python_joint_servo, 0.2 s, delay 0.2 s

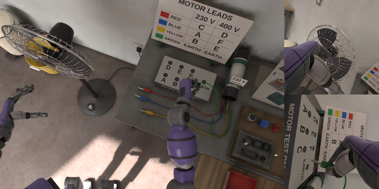R joints 73 62 -29 88 25 -48 -19, 656 -524 146, 41 -74 -54, 90 42 10, 4, tips 15 32 125, 16 56 126, 6 45 63, -10 43 56. L joints 114 48 -45 140 53 -95 134, 490 79 350, 49 -72 -49, -81 -58 4, 96, tips 15 12 123, 21 -106 124, 4 -106 125, -13 -107 122. Torso joints 336. Base. Camera 352 -292 1132, 24 1 -97, 8 -100 1
right.servo_j([1.275, 1.088, -0.503, 1.540, 0.437, -0.830, -0.325])
right.gripper.move(0.004)
right.move_thumb(0.015, 0.032, 0.125)
right.move_index(0.016, 0.056, 0.126)
right.move_middle(0.006, 0.045, 0.063)
right.move_ring(-0.010, 0.043, 0.056)
left.servo_j([1.984, 0.838, -0.780, 2.436, 0.920, -1.662, 2.336])
left.gripper.move(0.096)
left.move_thumb(0.015, 0.012, 0.123)
left.move_index(0.021, -0.106, 0.124)
left.move_middle(0.004, -0.106, 0.125)
left.move_ring(-0.013, -0.107, 0.122)
torso.move(0.336)
base.move(0.000, 0.000, 0.000)

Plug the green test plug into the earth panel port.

right.servo_j([1.366, 1.011, -0.596, 1.242, 0.398, -0.535, -0.575])
right.gripper.move(0.000)
right.move_thumb(0.019, 0.055, 0.117)
right.move_index(0.020, 0.034, 0.116)
right.move_ring(-0.010, 0.043, 0.055)
left.servo_j([1.984, 0.839, -0.779, 2.436, 0.920, -1.661, 2.335])
